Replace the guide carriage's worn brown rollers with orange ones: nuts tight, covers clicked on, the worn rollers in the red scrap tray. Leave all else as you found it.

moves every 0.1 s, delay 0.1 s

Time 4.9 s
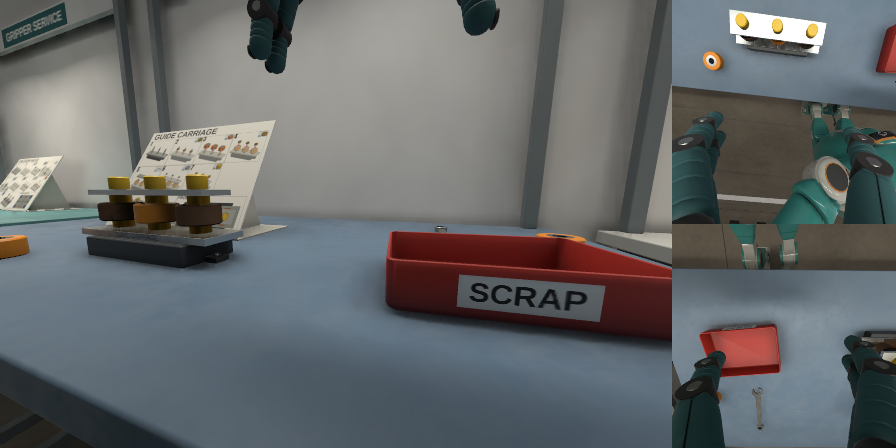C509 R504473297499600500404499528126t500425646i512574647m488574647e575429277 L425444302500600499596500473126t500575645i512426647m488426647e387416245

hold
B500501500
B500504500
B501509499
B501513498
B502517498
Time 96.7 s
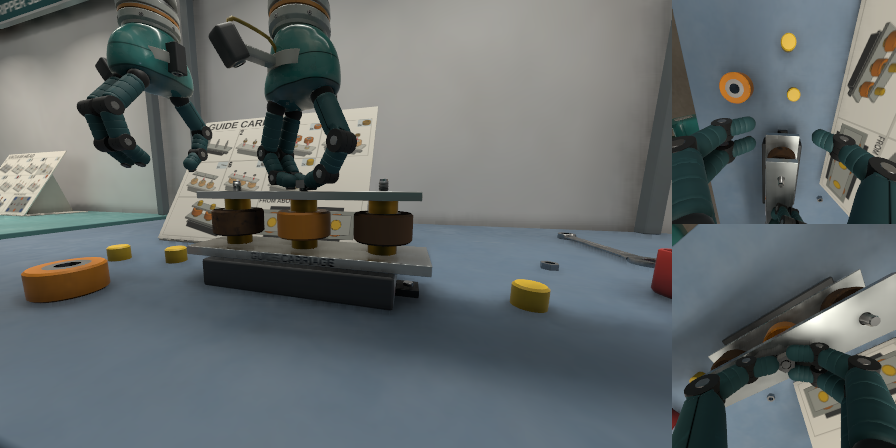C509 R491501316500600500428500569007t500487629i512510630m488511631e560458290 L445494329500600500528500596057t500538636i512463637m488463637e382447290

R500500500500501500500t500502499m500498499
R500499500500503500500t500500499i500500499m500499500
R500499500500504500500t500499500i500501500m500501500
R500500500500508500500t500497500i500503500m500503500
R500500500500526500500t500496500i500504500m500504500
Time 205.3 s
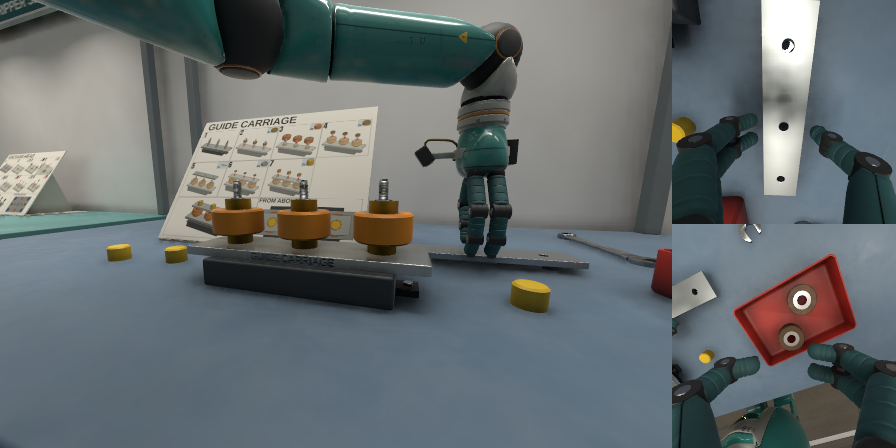C509 R592489287500600500581500441046t500468629i512531631m488531631e632449227 L548520333500600500527500596057t500538645i512463646m488463646e475461316

L500507500
hold
hold
Lt500496500i500504500m500504500
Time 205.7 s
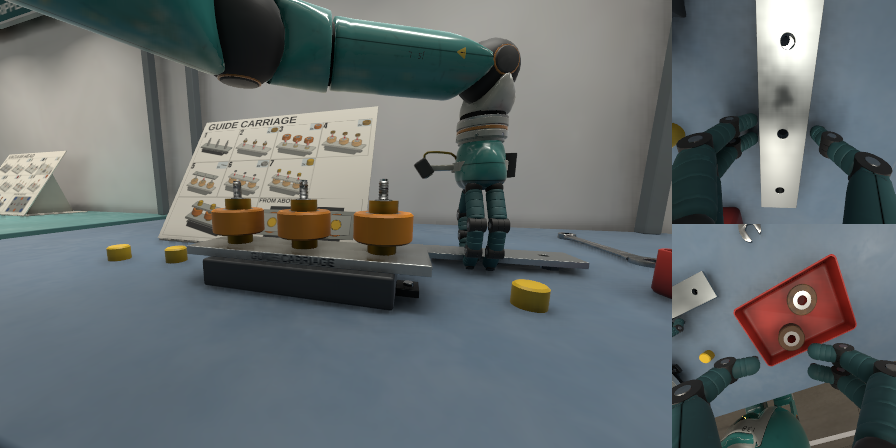C509 R592489287500600500581500441046t500468629i512531631m488531631e632449227 L548524333500600500527500596057t500538645i512463646m488463646e475463316

Lt500495500i500505500m500505500
Lt500495500
Lt500495500i500505500m500505500
Lt500495500i500505500m500505500
Lt500495500i500499500m500499500
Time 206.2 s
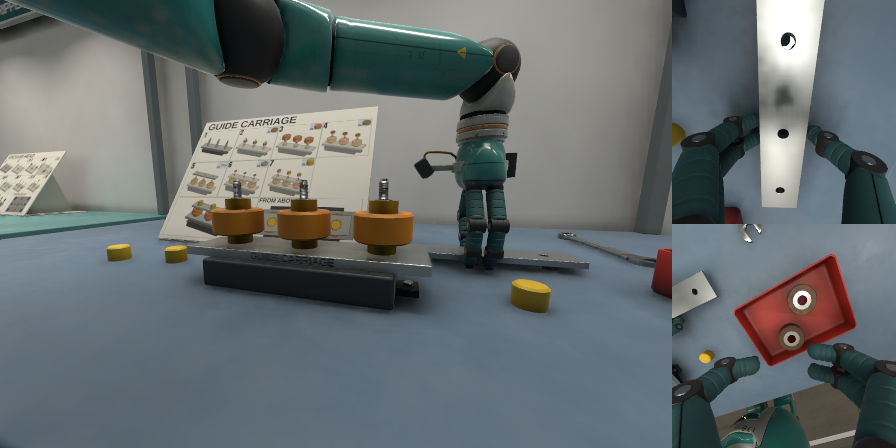C509 R592489287500600500581500441046t500468629i512531631m488531631e632449227 L548524333500600500527500596048t500533646i512467647m488467646e475463316

Lt500491498i500507499m500507499
Lt500481495i500515497m500514497
Lt500474490i500522494m500522494
Lt500475491
Lt500474490i500523494m500522494
hold
Li500522494
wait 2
L500496500
L500493500
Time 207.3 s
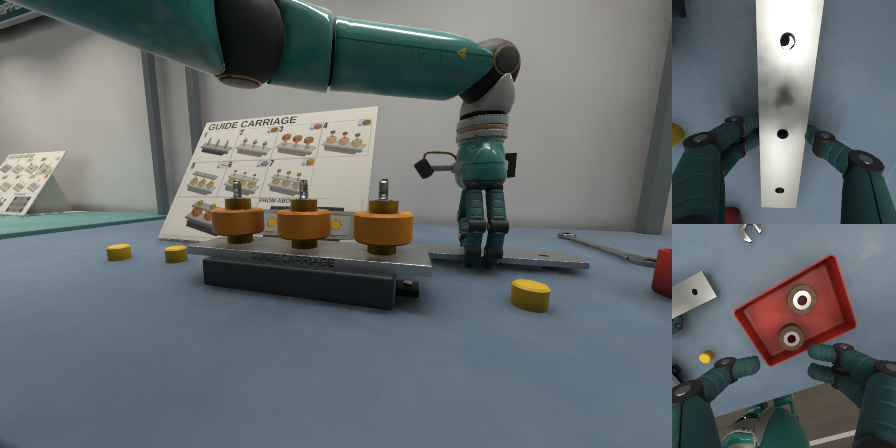C509 R592489287500600500581500441046t500468629i512531631m488531631e632449227 L548524333500600500527500596044t500529645i512469646m488469646e475463316

L501490500
L500489500
hold
L500494500
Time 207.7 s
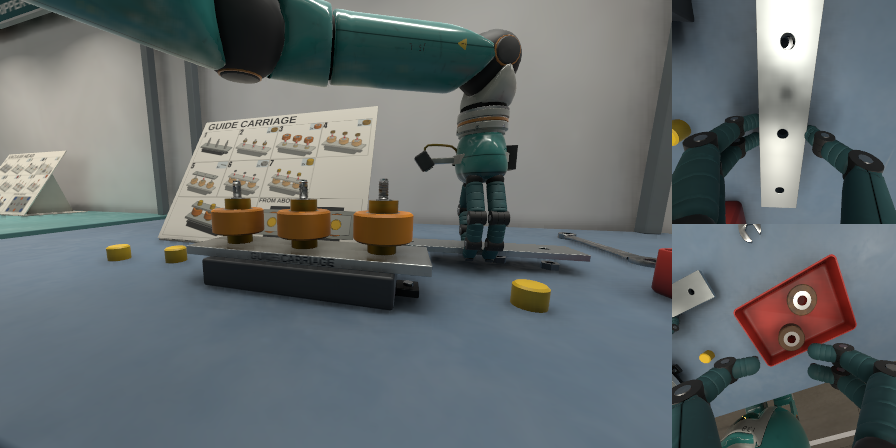C509 R592489287500600500581500441046t500468629i512531631m488531631e632449227 L548522333500600500527500596044t500529645i512469646m488468646e475462316

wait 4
L500498499
hold
hold
hold
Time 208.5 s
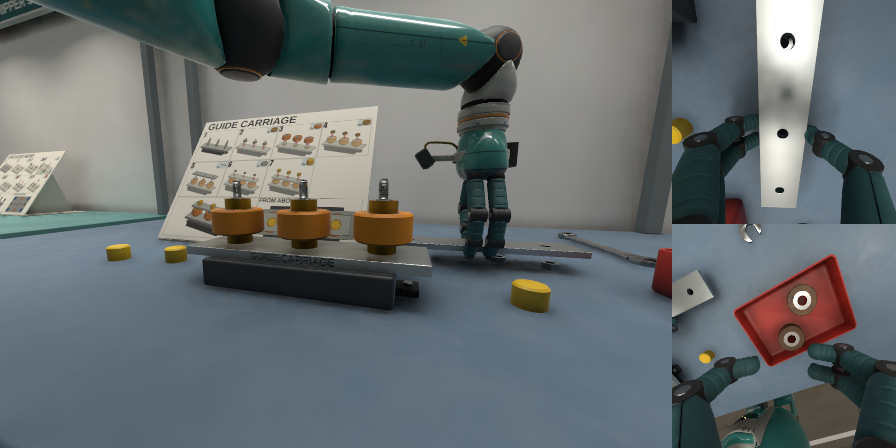C509 R592489287500600500581500441046t500468629i512531631m488531631e632449227 L548521333500600500527500596044t500529645i512469646m488468646e475461316

L499491499
L498484499
L496478498
L493476497
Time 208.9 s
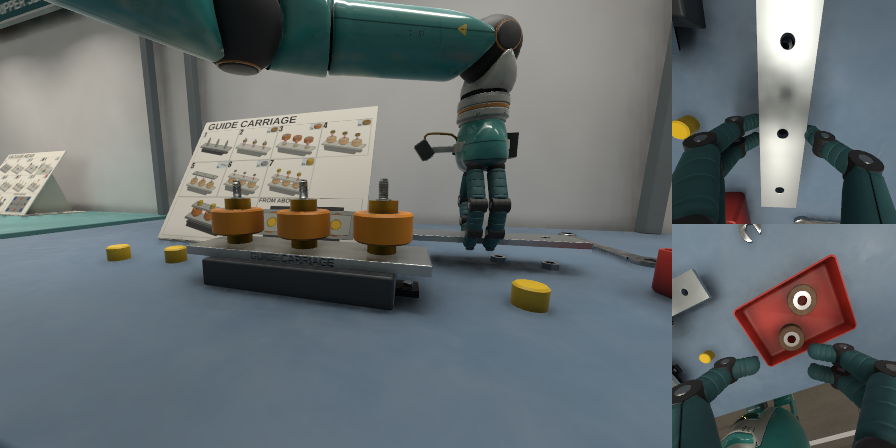C509 R592489287500600500581500441046t500468629i512531631m488531631e632449227 L548517333500600500527500596044t500529645i512469646m488469646e475460316

L487472496
L481471494
L476473492
L473476491
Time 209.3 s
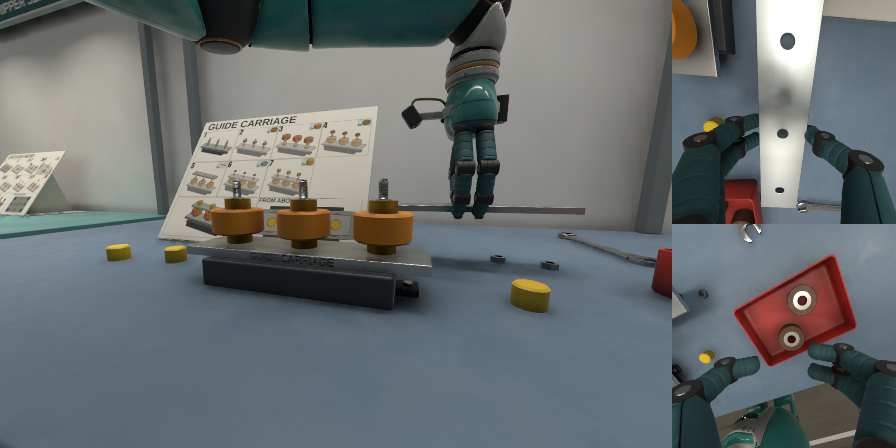C509 R592489287500600500581500441046t500468629i512531631m488531631e632449227 L543507332500600500527500596044t500529645i512469646m488469646e469454317

L471480491
L470482491
L468484490
L468485490500501501500
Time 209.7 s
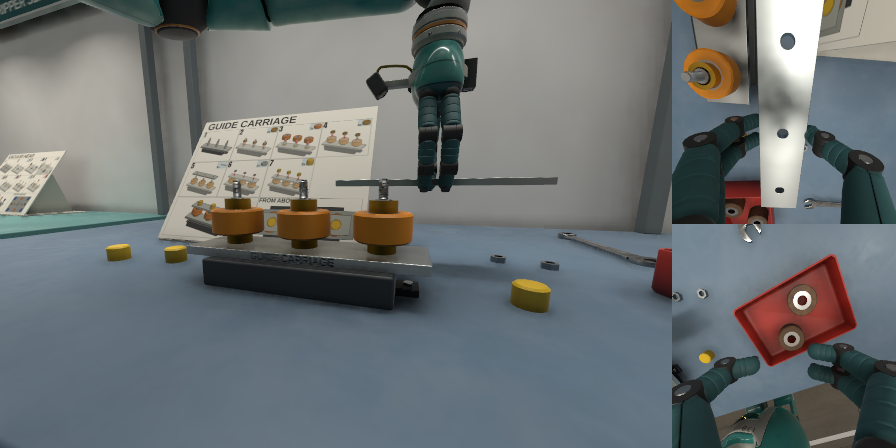C509 R592489287500600500581500441046t500468629i512531631m488531631e632449227 L530499328500600500527500596044t500529645i512469646m488468646e456449319

L468486490
L469486490
L468486490
L468487490e469492495
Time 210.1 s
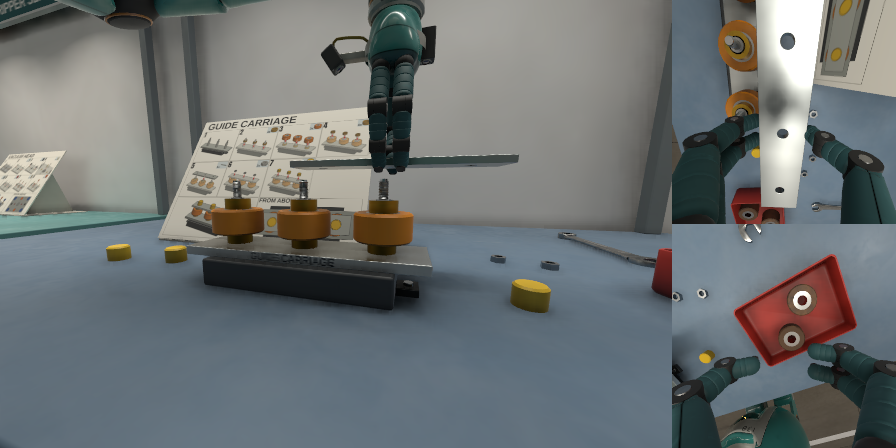C509 R592489287500600500581500441046t500468629i512531631m488531631e632449227 L516494323500600500527500596044t500529645i512469646m488469646e442446319

L468487490499500500500e469493494
L468488490e469494493
L469490490e470495492
L471495491e472498492
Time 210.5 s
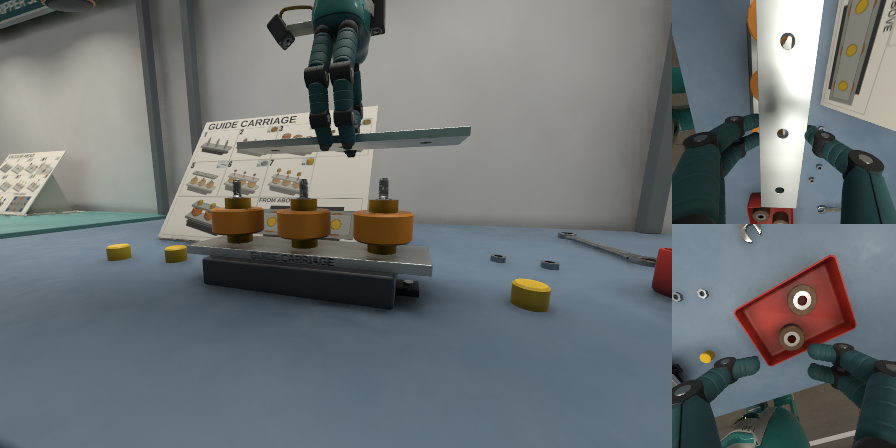C509 R592488287500600500581500441046t500468629i512531631m488531631e632449227 L500488319500600500528500596044t500529645i512469646m488469646e428444317

L476500493
L483505494
L492509497
L498508499
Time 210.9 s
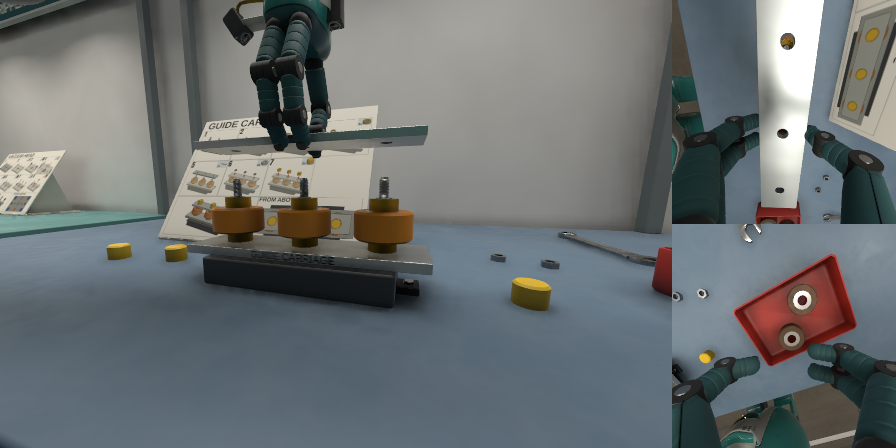C509 R592488287500600500581500441046t500468629i512531631m488531631e632449227 L491490316500600500528500596044t500529645i512468646m488468646e418444314

L500505500
hold
hold
hold
L500498500500501500500
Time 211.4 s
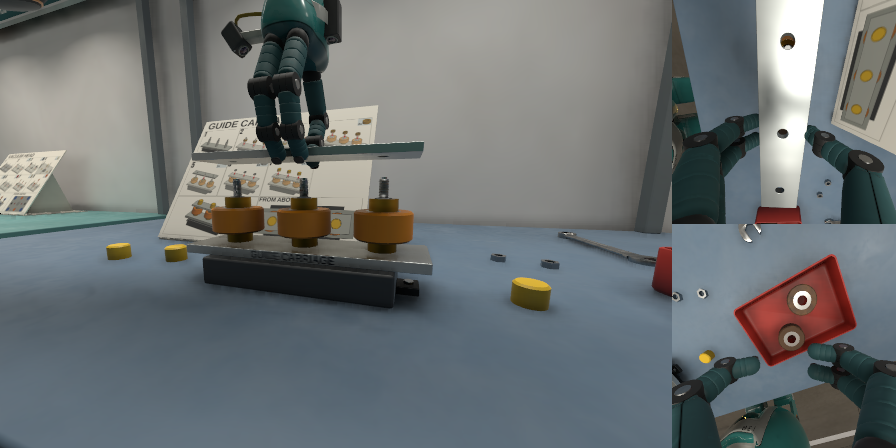C509 R592488287500600500581500441046t500468629i512531631m488531631e632449227 L491492316500600499528501596044t500529645i512469646m488469646e417445314

L500501500
L500503500
L500504500
L500503500
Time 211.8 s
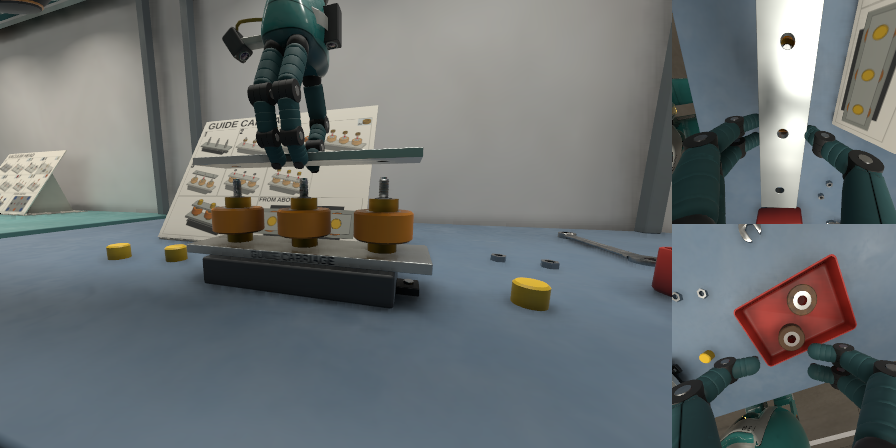C509 R592488287500600500581500441046t500468629i512531631m488531631e632449227 L491493316500600499528501596044t500529645i512469646m488469646e417446315

L500502499
L500501499
L500501500
L500501500
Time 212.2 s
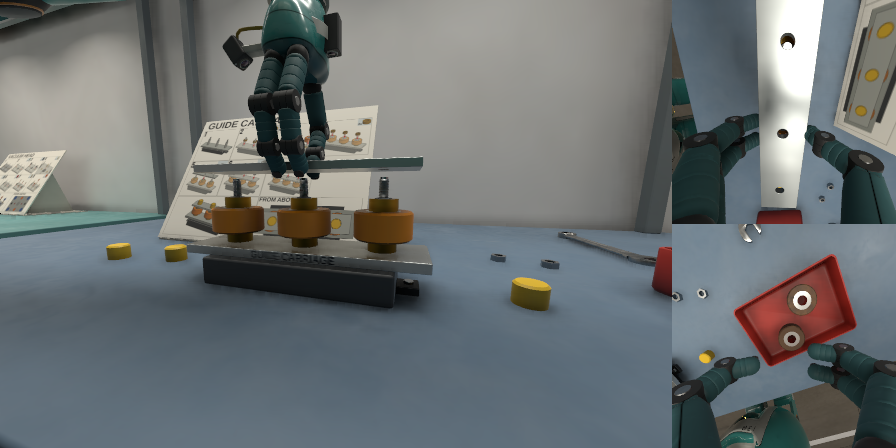C509 R592488287500600500581500441046t500468629i512531631m488531631e632449227 L491495316500600499528501596044t500529645i512469646m488469646e417447315

L500502500
L500503500500501500500
L500504500
L500504499
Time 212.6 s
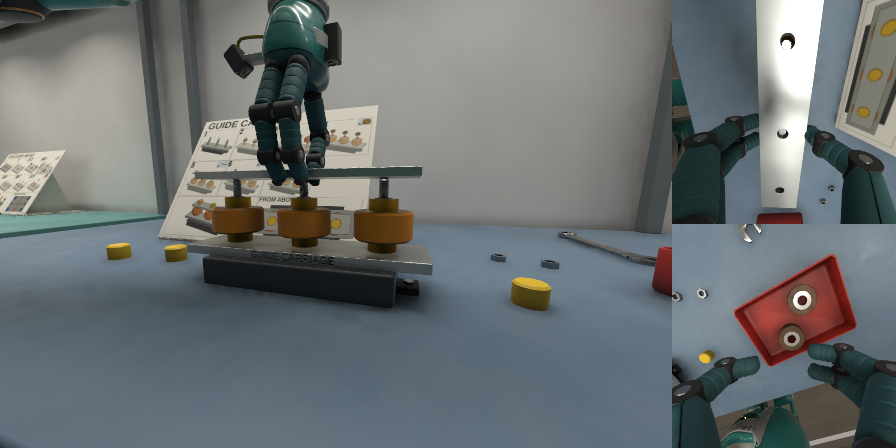C509 R592488287500600500581500441046t500468629i512531631m488531631e632449227 L491497316500600499529501596044t500529645i512468646m488468646e417447315

L500504499
L500503500
L500503500
L500503500
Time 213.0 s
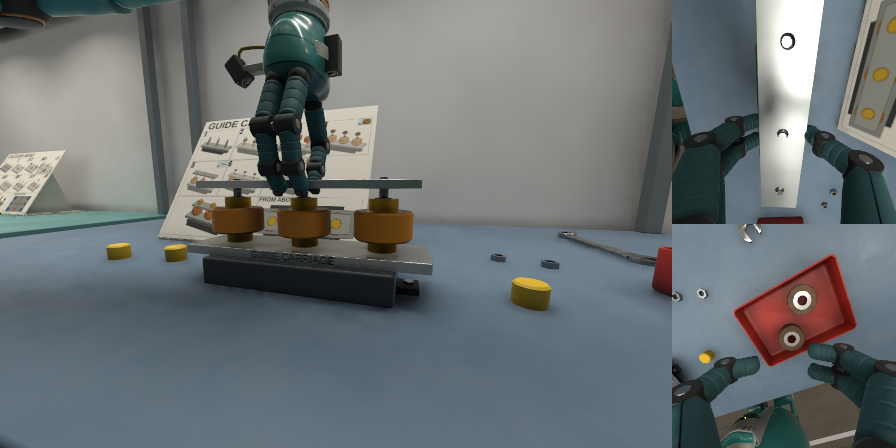C509 R592488287500600500581500441046t500468629i512531631m488531631e632449227 L491500316500600499529501596044t500529645i512469646m488469646e417449315

L500503500
hold
hold
hold
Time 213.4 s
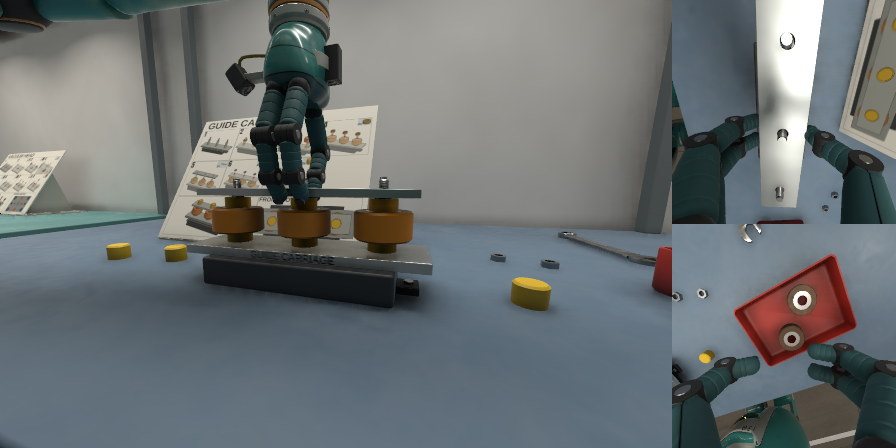C509 R592488287500600500581500441046t500468629i512531631m488531631e632449227 L491502316500600499529501596044t500529645i512469646m488469646e416450316

R496505506500497500500t500503500i500495500m500495500 L500500500t500487497i500512498m500512498
R490510513500493500500e496499515 L500501500t500499500i500501500m500501500
R484516520500489499500t500507500i500495500m500495500e494502524 Lt500502500i500499500m500499500
R480519526500486499500i500495500m500495500 L500498500t500503500i500497500m500497500
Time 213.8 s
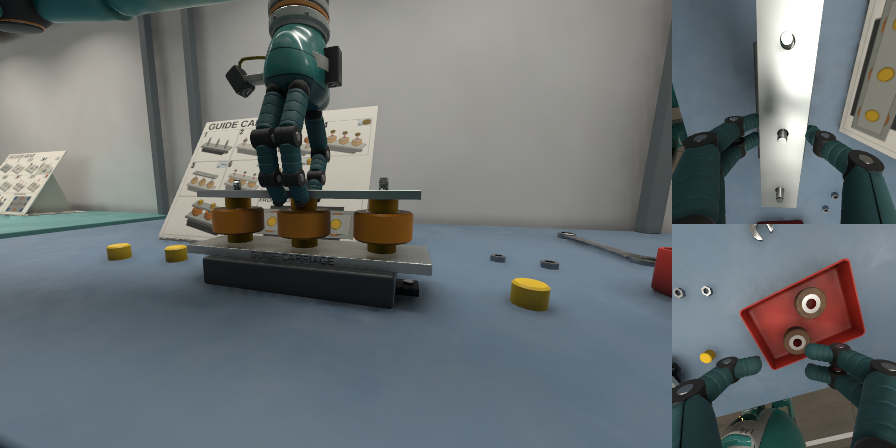C509 R590491290500600500584500445041t500470629i512528631m488528631e631449230 L491502316500600499529500596045t500530645i512468647m488468647e416450316

R478523530499484499500 L500492500t500503500i500496500m500496500
R477524532500483499500t500501500i500499500m500499500 L497485501t500509500i500492500m500492500
R476524532500483499500t500500499i500498499m500498499 L482483505t500509500
R476523532500483499500t500501500i500499500m500499500 L467484508i500495500m500495500
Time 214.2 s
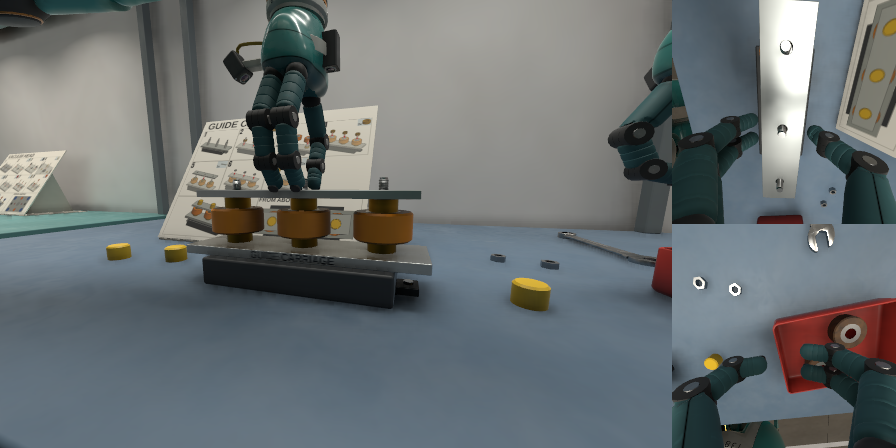C509 R580501304502600499595498469032t500475630i512524631m488524631e626454246 L490498316500600499529500596057t500537646i512462647m488462647e416448315

R475523532500483498500t500501499i500497499m500497499 L455487512e463495479
R476524532501483498500t500504499i500496499m500495499 L451490514
R476524531501483499500t500501500i500501500m500500501 L450492514
R477523531501483499500m500501501 L451494514501500501500
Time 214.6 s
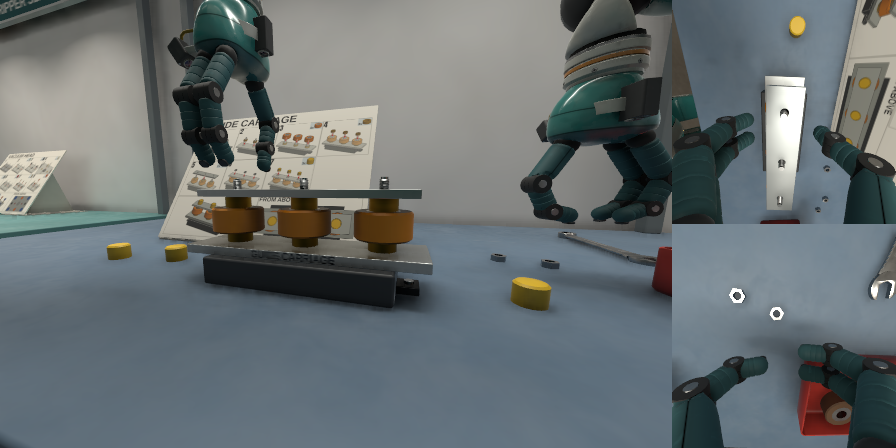C509 R569512319505600499600495495027t500477629i512521630m488521630e617460262 L470492322500600499529501596065t500542646i512459647m488459647e401447307

R478522530501484499500i500502501 L452494513
R479521528501485499500 L455494512
R484517521501488499500 L465496510
R489511514501492499500e486503511 L477498507
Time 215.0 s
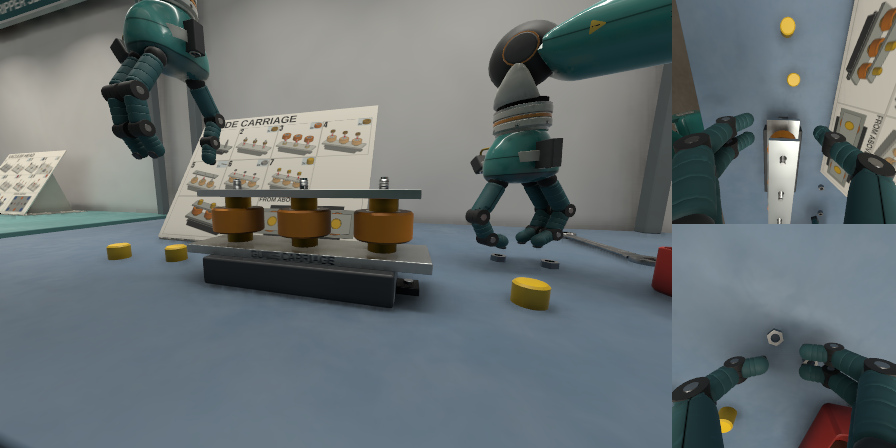C509 R561520330506600501599494516029t500476629i512523631m488522631e606466273 L452490327500600500529500596065t500542646i512459647m488459647e386448295

R495505508e493499505 L489498503
L497499501
hold
hold
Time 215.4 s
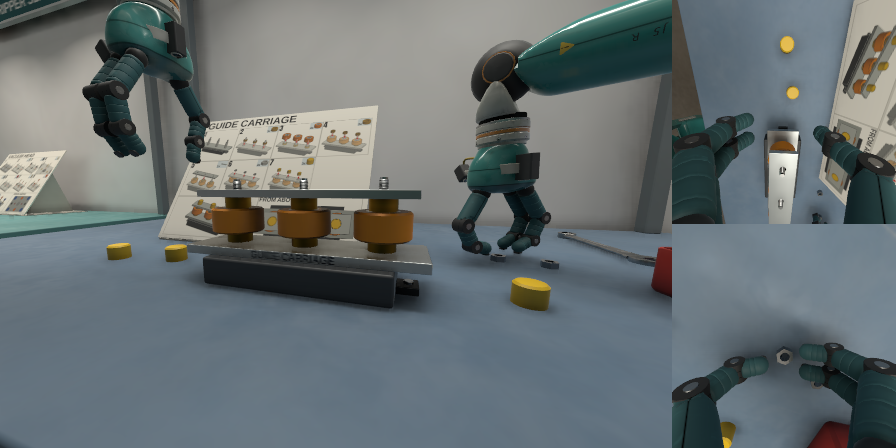C509 R558523334507600502597493523029t500476629i512523631m488522631e602466276 L446489329500600500529500596065t500542646i512459647m488459647e383448291

R500500500500499500500t500501500m500499499
R500501501500497500500t500503499i500498499m500498499
R501503501500496500500t500503500i500497500m500498500
R501504501t500503499i500497499m500498499
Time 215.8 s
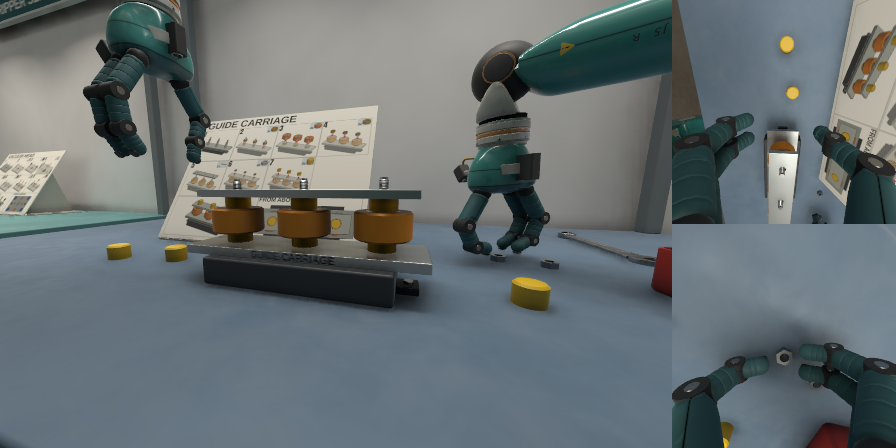C509 R558524334507600502596493526027t500478629i512522631m488521630e603466276 L446489329500600500529500596065t500542646i512459647m488459647e383448292

R500505500500499500500t500505498i500496498m500496498
R499505500t500500501i500499500m500499500
R500505500t500500501i500499500m500499500
R500505500t500498501i500501501m500501501
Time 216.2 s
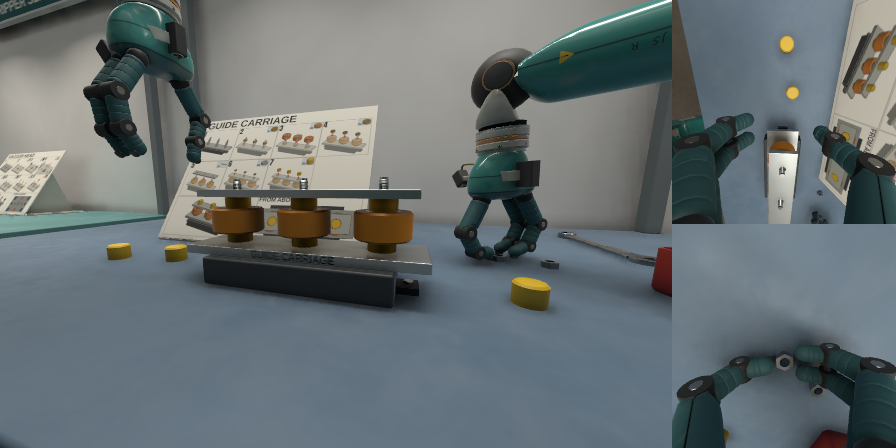C509 R558526334507600502596493527020t500481628i512519629m488519629e603467276 L446489329500600500529500596065t500542646i512459647m488459647e383448292

R500505500t500499501m500501501
R500500500t500498501
hold
Rt500497502
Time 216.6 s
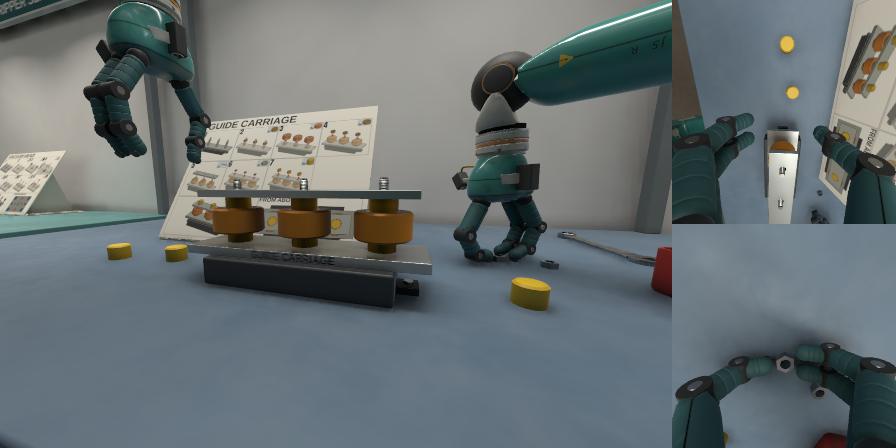C509 R558526334507600502596493527022t500480629i512520630m488520631e603468276 L446489329500600500529500596065t500542646i512459647m488459647e384448292

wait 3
Rt500504501i500495500m500495500
hold
Rt500505500m500495500
Ri500495500m500495500
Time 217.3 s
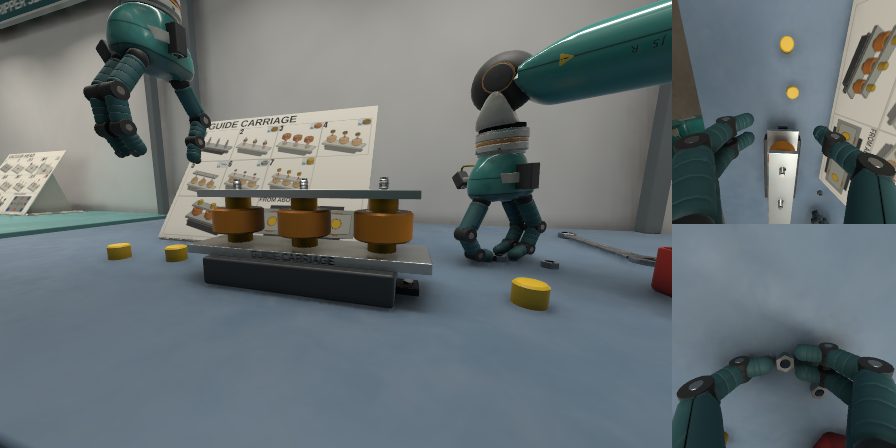C509 R558526334507600502596493527018t500482629i512517630m488517631e603468276 L446489329500600500529500596065t500542646i512459647m488459647e384448292

Rt500503500i500495500m500495500
Rm500495500
Rt500498500i500495500m500500499
R501501500i500495500m500501499
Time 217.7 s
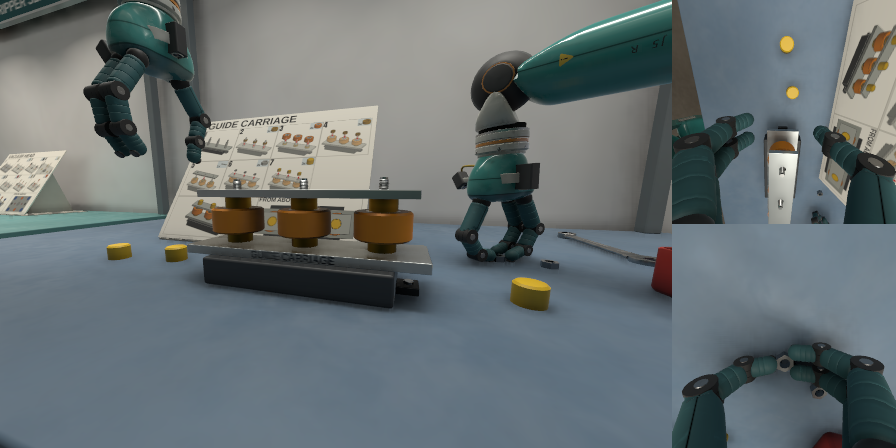C509 R558526334507600502596493527010t500485629i512512630m488513631e603468276 L446489329500600500529500596065t500542646i512459647m488459647e384448292

R501502500i500495500
Ri500495500m500501500
Rt500501500i500500499m500499500
Rt500503500i500499499m500498500
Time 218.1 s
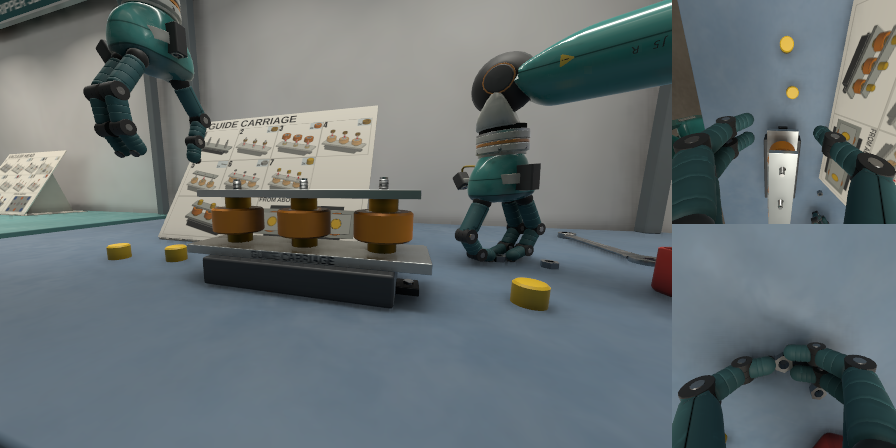C509 R558526334507600502596493527010t500483628i512508631m488513630e603468276 L446489329500600500529500596065t500542646i512459647m488459647e383448292

R500502500t500504499i500499498m500497499
hold
Rt500503500i500497499m500497499
hold
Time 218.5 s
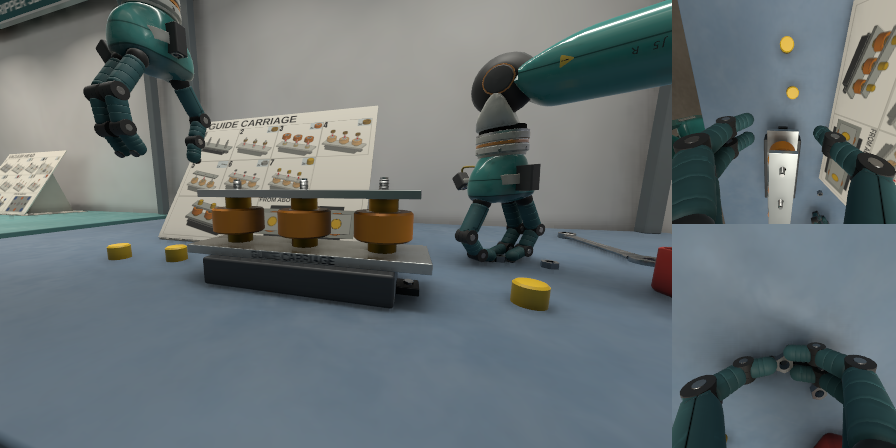C509 R558527334507600502596493527009t500485628i512508630m488513630e603468276 L446489329500600500529500596065t500542646i512459647m488459647e384448292

R500502500
hold
hold
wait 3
R501498501
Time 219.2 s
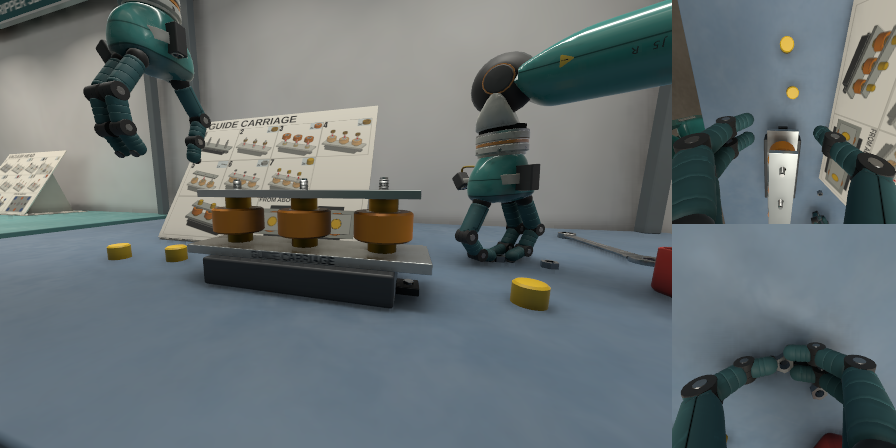C509 R558527334507600502596493527008t500485628i512508631m488513631e603468276 L446489329500600500529500596065t500542646i512459647m488459647e384448292

R500494501500499500500
R499485500500494500500i500498498
R498476499500489500500t500502500i500498499
R493467498500482500500
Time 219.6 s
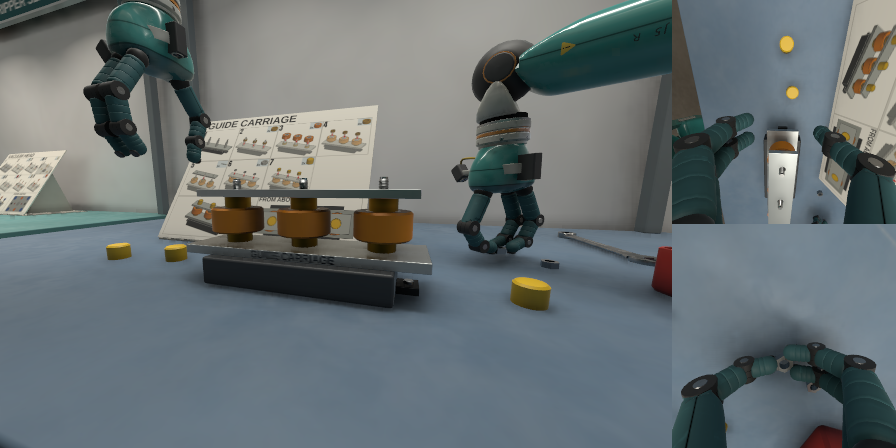C509 R558522334507600503594493533008t500485629i512508631m488513631e603467276 L446489329500600500529500596065t500542646i512459647m488459647e383448292

R487460497500475500500t500502499
R477460494499471501500
R468465491499470500500
R461473489500471500500
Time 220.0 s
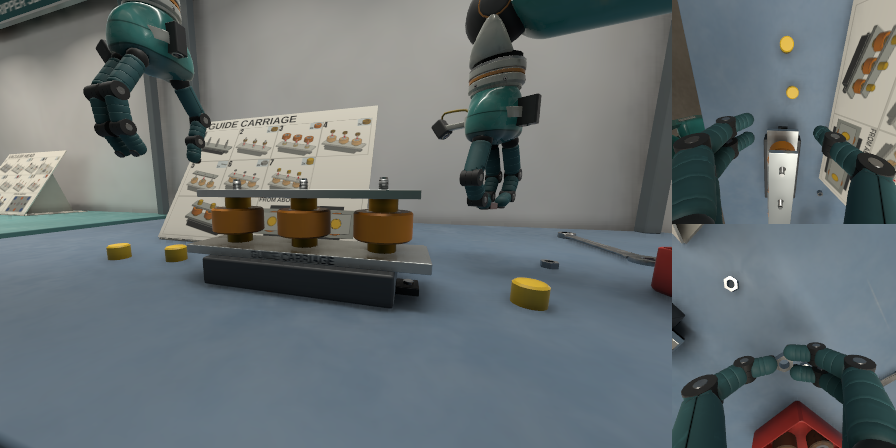C509 R550506332505600505575494566009t500485629i512508631m488513631e600459277 L446489329500600500529500596065t500542646i512459647m488459647e383448292

R456481488500473500500
R454487487499474500500
R453490487500475500500
R452491487500476501500
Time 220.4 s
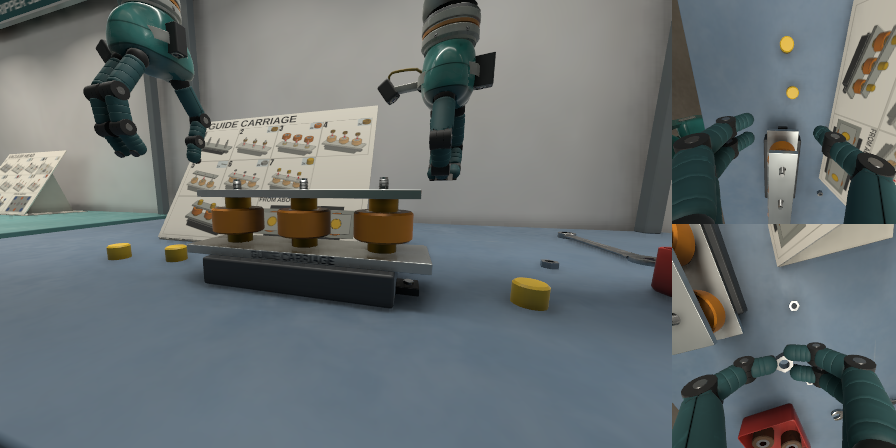C509 R534498328503600506546493588009t500485629i512508631m488513631e591455281 L446489329500600500529500596065t500542646i512459647m488459647e383448292

R452492486500476501500
R453492486500476500500
R453492487500477500500
R455492488499478501500
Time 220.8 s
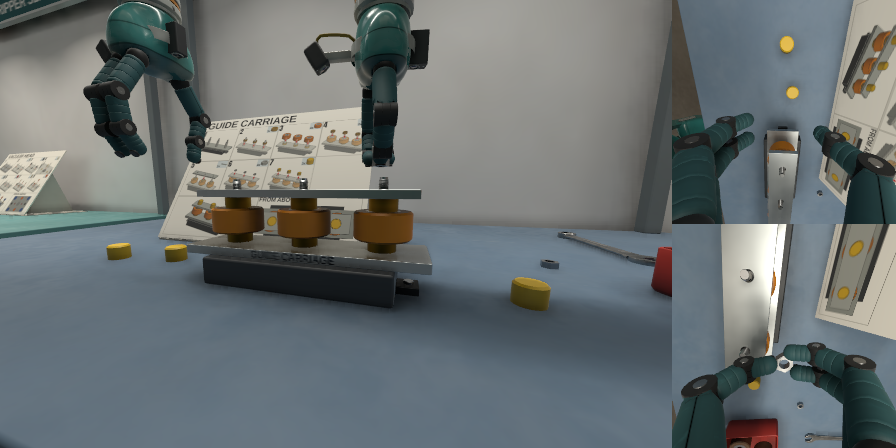C509 R512494322500600507511493599009t500485629i512508631m488513631e578453286 L446489329500600500529500596065t500542646i512459647m488459647e384448292

R458492489500479501500
R468494491500483500500
R478496494500489500500
R489498497500494501500
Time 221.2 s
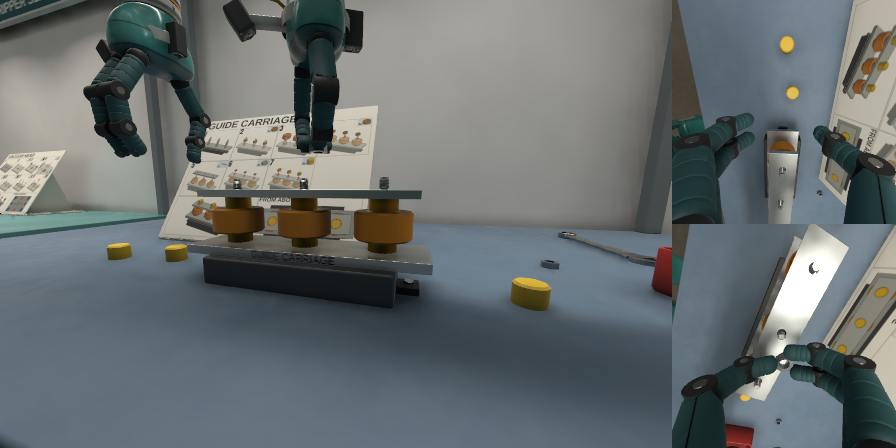C509 R495491317498600506480494598009t500485629i512508631m488513631e564451288 L446489329500600500529500596065t500542646i512459647m488459647e384448292

hold
hold
hold
R500500500i500499499
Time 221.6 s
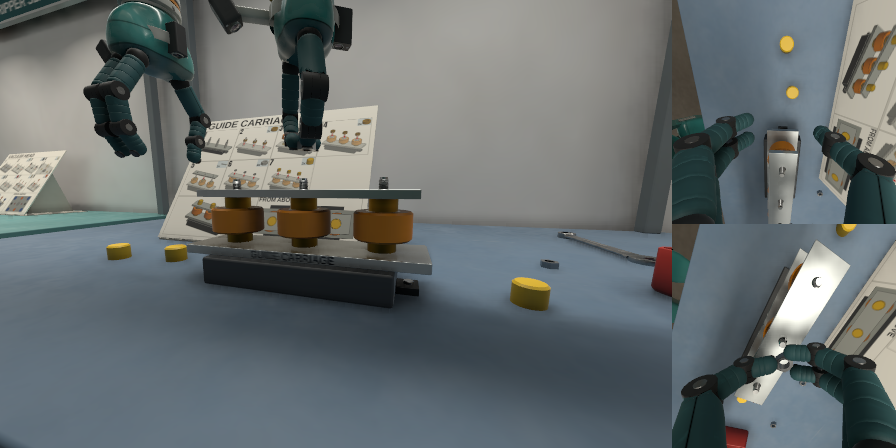C509 R492491316497600506475493597009t500485629i512508631m488513631e562451288 L446489329500600500529500596065t500542646i512459647m488459647e383448292

R500501500
R499503500500500499500
R498505500
R498506500501500499500
R498506500501500499500
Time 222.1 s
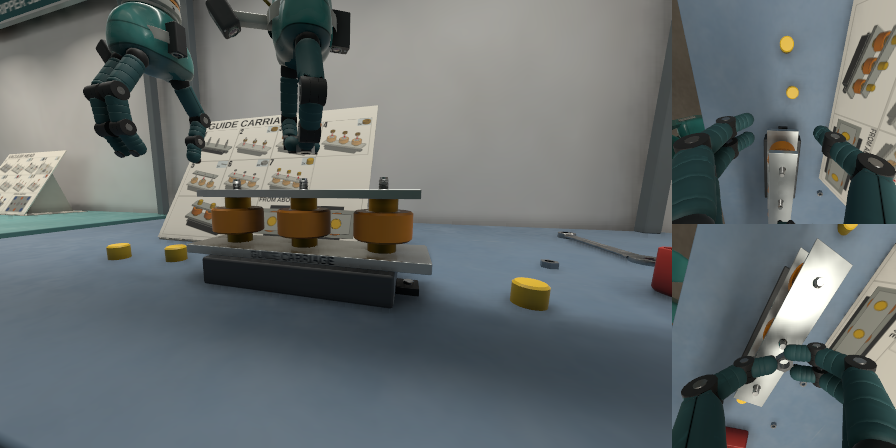C509 R491492316498600506475494597009t500485629i512508631m488513631e561451289 L446489329500600500529500596065t500542646i512459647m488459647e383448292

R499506500500500499500
R499506500
R500506500
R500505500
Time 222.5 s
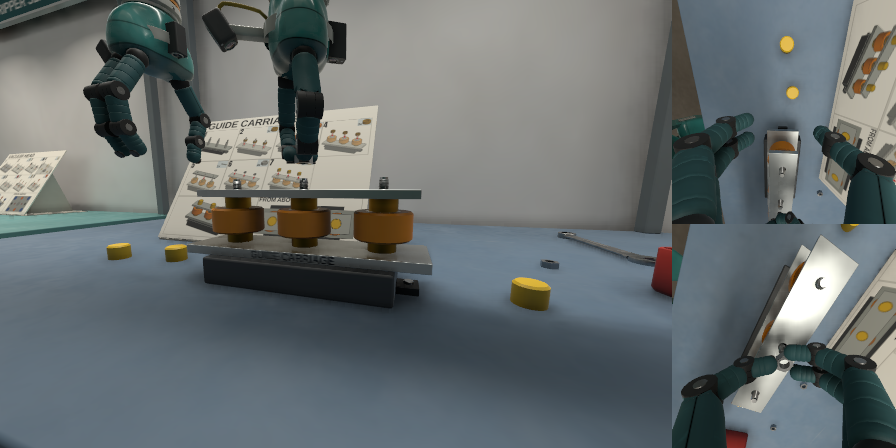C509 R491495316499600507475493597009t500485629i512508631m488513631e560452289 L446489329500600500529500596065t500542646i512459647m488459647e383448292

R500505500
R500506499
R500506499
R500506500
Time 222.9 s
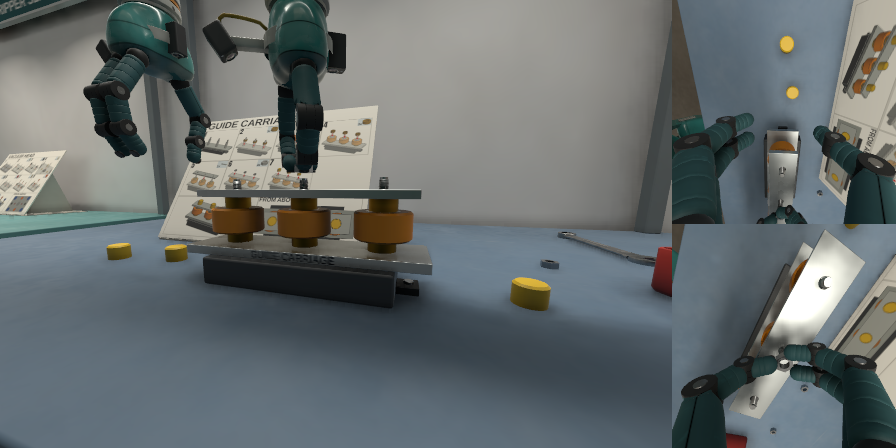C509 R491497316499600507475493597009t500485629i512508631m488513631e561454289 L446489329500600500529500596065t500542646i512459647m488459647e383448292

R500506500
R500506500e500498500
R500505500e500499500
hold
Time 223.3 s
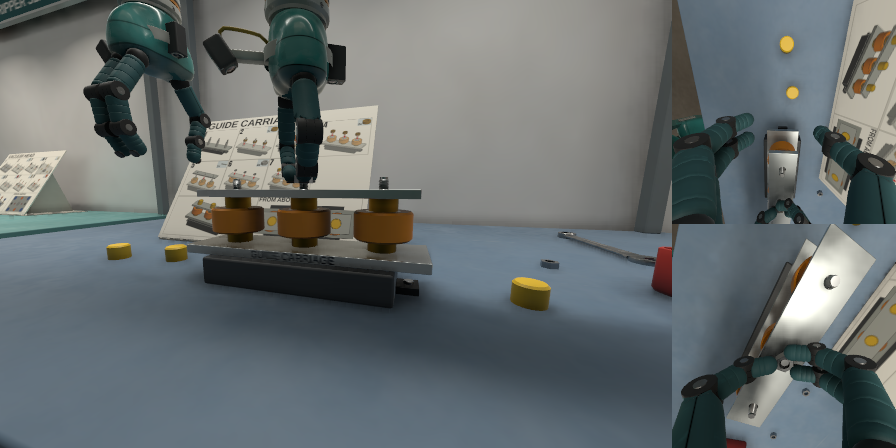C509 R491500316499600507475493597009t500485629i512508631m488513631e561454289 L446489329500600500529500596065t500542646i512459647m488459647e383448292

R500501500
R500500500t500503498m500497498
hold
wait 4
R500500500500523500500t500502499
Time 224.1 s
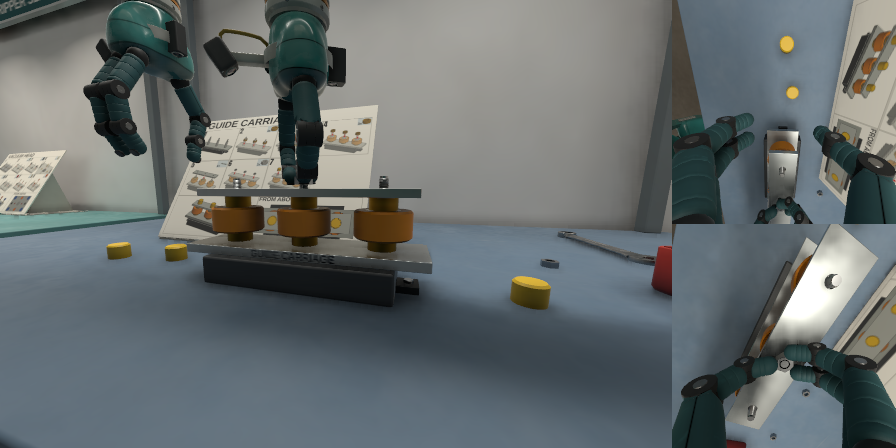C509 R491500316499600507475493597008t500485629i512508631m488513631e561454289 L446489329500600500529500596065t500542646i512459647m488459647e384448292

R500500501500546500500
R500500501501553500500
R500500501501553500500
R500500501500554500500
